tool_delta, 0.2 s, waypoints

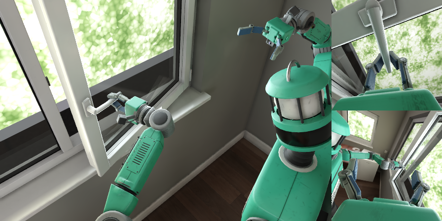R 269 430 720, -81 7 -59, -59 -15 79, 116. L -193 626 694, -82 1 57, 6 -99 10, 9. Camera 2009, 0 70 71, 100 1 0

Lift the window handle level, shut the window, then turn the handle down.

R501498500500500500500 L502516498499500485491
